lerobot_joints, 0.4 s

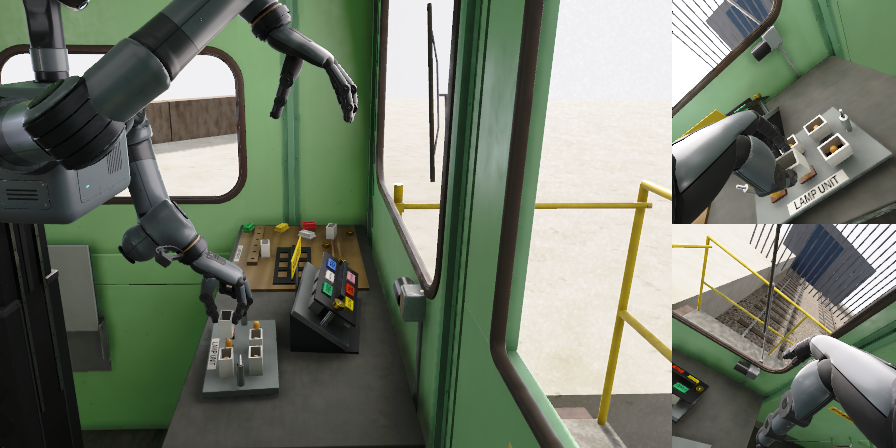R joints 80 65 -35 95 -108 100 -139, 562 -151 519, 0 0 -100, 100 0 0, 96, tips 17 -13 122, 29 106 123, 6 107 125, -18 107 121. L joints 13 7 -69 110 -23 -102 77, 380 -72 102, -1 0 -100, -98 -18 1, 21, tips 16 -27 124, 25 -64 125, 6 -65 124, -13 -42 57. Torso joints 776. Base. Camera 655 -1095 639, -5 95 -31, 100 6 1
{"right_j1.pos": 80.2, "right_j2.pos": 64.7, "right_j3.pos": -34.6, "right_j4.pos": 94.8, "right_j5.pos": -107.8, "right_j6.pos": 99.6, "right_j7.pos": -139.2, "right_grip.pos": 100, "right_thumb_x.pos": 16.8, "right_thumb_y.pos": -12.7, "right_thumb_z.pos": 121.9, "right_index_x.pos": 29.1, "right_index_y.pos": 106.0, "right_index_z.pos": 123.5, "right_middle_x.pos": 5.6, "right_middle_y.pos": 107.0, "right_middle_z.pos": 124.6, "right_ring_x.pos": -18.0, "right_ring_y.pos": 106.8, "right_ring_z.pos": 121.1, "left_j1.pos": 12.5, "left_j2.pos": 6.8, "left_j3.pos": -69.0, "left_j4.pos": 110.2, "left_j5.pos": -23.2, "left_j6.pos": -101.9, "left_j7.pos": 77.2, "left_grip.pos": 22, "left_thumb_x.pos": 16.3, "left_thumb_y.pos": -27.2, "left_thumb_z.pos": 123.6, "left_index_x.pos": 25.0, "left_index_y.pos": -64.0, "left_index_z.pos": 125.0, "left_middle_x.pos": 5.6, "left_middle_y.pos": -65.2, "left_middle_z.pos": 124.1, "left_ring_x.pos": -13.5, "left_ring_y.pos": -41.9, "left_ring_z.pos": 56.7, "t1.pos": 775.9, "forward.pos": 0.0, "left.pos": 0.0, "turn_left.pos": 0.0}

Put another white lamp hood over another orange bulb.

{"right_j1.pos": 80.1, "right_j2.pos": 64.7, "right_j3.pos": -34.6, "right_j4.pos": 94.8, "right_j5.pos": -107.8, "right_j6.pos": 99.6, "right_j7.pos": -139.2, "right_grip.pos": 100, "right_thumb_x.pos": 16.8, "right_thumb_y.pos": -12.7, "right_thumb_z.pos": 121.9, "right_index_x.pos": 29.1, "right_index_y.pos": 105.9, "right_index_z.pos": 123.5, "right_middle_x.pos": 5.6, "right_middle_y.pos": 107.0, "right_middle_z.pos": 124.6, "right_ring_x.pos": -18.0, "right_ring_y.pos": 106.8, "right_ring_z.pos": 121.1, "left_j1.pos": 12.2, "left_j2.pos": 7.2, "left_j3.pos": -69.0, "left_j4.pos": 110.0, "left_j5.pos": -23.1, "left_j6.pos": -101.2, "left_j7.pos": 77.4, "left_grip.pos": 6, "left_thumb_x.pos": 18.4, "left_thumb_y.pos": -43.2, "left_thumb_z.pos": 119.7, "left_index_x.pos": 24.0, "left_index_y.pos": -54.9, "left_index_z.pos": 122.8, "left_middle_x.pos": 5.6, "left_middle_y.pos": -58.4, "left_middle_z.pos": 121.4, "left_ring_x.pos": -13.4, "left_ring_y.pos": -42.0, "left_ring_z.pos": 56.6, "t1.pos": 775.9, "forward.pos": 0.0, "left.pos": 0.0, "turn_left.pos": 0.0}
